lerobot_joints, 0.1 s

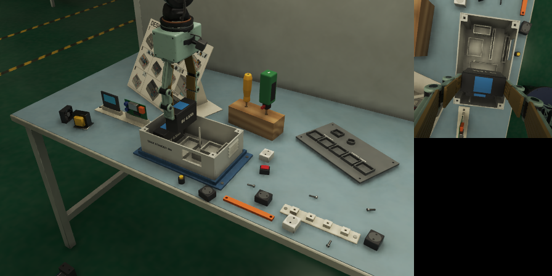R joints 32 46 92 1 43 57, 745 -448 180, 0 2 -100, -100 1 0, 100. Torso joints 187. Base. Camera -66 -1096 759, 68 47 -56, 55 -83 -2
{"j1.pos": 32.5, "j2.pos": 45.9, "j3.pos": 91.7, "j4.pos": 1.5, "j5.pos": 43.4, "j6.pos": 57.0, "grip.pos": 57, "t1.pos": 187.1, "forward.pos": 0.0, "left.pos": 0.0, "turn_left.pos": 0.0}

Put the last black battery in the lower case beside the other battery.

{"j1.pos": 32.7, "j2.pos": 47.6, "j3.pos": 92.0, "j4.pos": 1.0, "j5.pos": 40.6, "j6.pos": 56.6, "grip.pos": 51, "t1.pos": 187.3, "forward.pos": -0.1, "left.pos": -0.1, "turn_left.pos": 0.0}
